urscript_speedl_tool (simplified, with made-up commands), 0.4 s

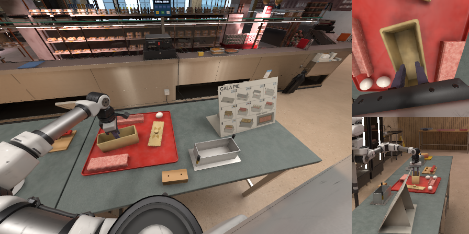R -313 501 392, 0 100 1, 35 1 -94, 26. Base. Camera 1439, 0 69 73, 100 0 0

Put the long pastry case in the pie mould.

speedl(in_tool([-0.001, 0.000, 0.009, 0.00, 0.00, 0.00]), a=5)
rq_move(159)
set_base([0.000, 0.000, 0.000])
